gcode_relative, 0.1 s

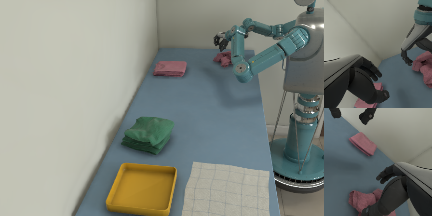R 576 -27 116, 9 3 -100, 95 30 10, 77, tips 15 0 124, 21 92 126, 4 93 126. L 559 128 202, 33 -18 -93, -87 33 -37, 37, tips 15 -21 124, 21 -73 125, 4 -73 125. Base. Camera -358 1949 966, 52 -68 -52, -80 -59 -4

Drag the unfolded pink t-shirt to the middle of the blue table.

T1 G91 G1 X2.1 Y2.5 Z-10.1 A-0.3 B1.3 C-0.2 S77.3
